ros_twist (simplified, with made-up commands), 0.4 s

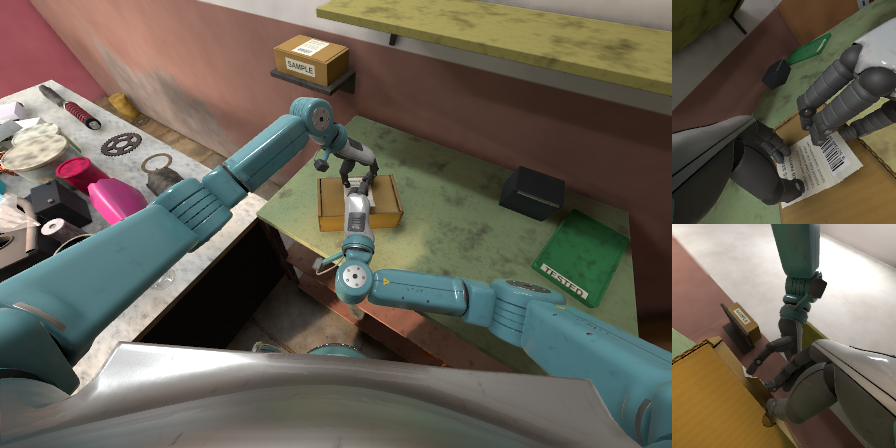R 493 -32 901, 78 -19 -59, 61 7 79, 22, tips 15 27 124, 21 64 125, 4 64 125. L 570 -23 890, 1 -1 -100, -31 95 -1, 36, tips 16 -21 124, 21 -73 125, 4 -72 125. Base. Head 4 57. Camera 141 5 1339, 54 4 -84, 7 -100 0

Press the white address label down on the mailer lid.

right_twist: {linear: {x: -0.056, y: -0.073, z: 0.004}, angular: {x: 0.00, y: -0.02, z: 0.03}}
right_gripper: {position: 0.021}
right_thumb: {thumb_x: 0.004, thumb_y: 0.004, thumb_z: 0.000}
right_index: {index_x: 0.000, index_y: 0.000, index_z: 0.000}
right_middle: {middle_x: 0.000, middle_y: 0.000, middle_z: 0.000}
left_twist: {linear: {x: 0.000, y: 0.000, z: 0.000}, angular: {x: 0.00, y: 0.00, z: 0.00}}
left_gripper: {position: 0.037}
left_thumb: {thumb_x: 0.000, thumb_y: 0.000, thumb_z: 0.000}
left_index: {index_x: 0.000, index_y: 0.000, index_z: 0.000}
left_middle: {middle_x: 0.000, middle_y: 0.000, middle_z: 0.000}
cmd_vel: {linear: {x: 0.000, y: 0.000}, angular: {z: 0.000}}
head: {pan: 0.00, tilt: 0.00}
